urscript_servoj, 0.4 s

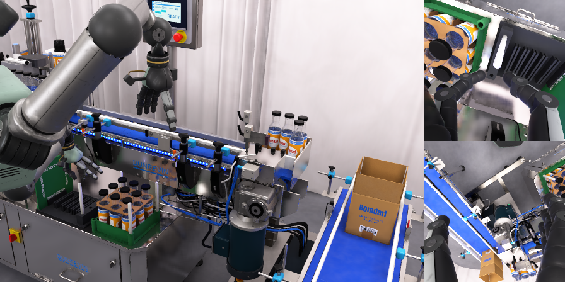R joints -30 146 61 109 -84 48 66, 446 -191 730, 0 1 -100, 0 100 1, 126, tips 0 -75 145, 23 74 147, 0 74 147, -23 74 147. L joints 4 -10 46 110 1 -100 -99, 401 451 249, 20 -5 -98, -62 77 -16, 24, tips 0 22 145, 23 -102 129, 0 -20 147, -23 -102 129. Torso joints 814. Base. Camera -91 -1161 1146, 55 73 -40, 81 -59 4
servoj([-0.5162, 2.5558, 1.0685, 1.9100, -1.4594, 0.8385, 1.1479]) # right
rq_move(0) # right
set_thumb([0.000, -0.075, 0.145]) # right
set_index([0.023, 0.074, 0.147]) # right
set_middle([0.000, 0.074, 0.147]) # right
set_ring([-0.023, 0.074, 0.147]) # right
servoj([0.0751, -0.1722, 0.8034, 1.9238, 0.0251, -1.7482, -1.7200]) # left
rq_move(206) # left
set_thumb([0.000, 0.022, 0.145]) # left
set_index([0.023, -0.102, 0.129]) # left
set_middle([0.000, -0.020, 0.147]) # left
set_ring([-0.023, -0.102, 0.129]) # left
set_torso([0.814])
set_base([0.000, 0.000, 0.0000])

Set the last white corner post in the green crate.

servoj([0.0680, -0.1824, 0.8156, 1.8480, 0.0208, -1.6666, -1.7219]) # left
set_thumb([0.000, 0.021, 0.145]) # left
set_index([0.023, -0.102, 0.130]) # left
set_middle([0.000, -0.020, 0.146]) # left
set_ring([-0.023, -0.102, 0.130]) # left
set_base([0.000, 0.000, 0.0001])
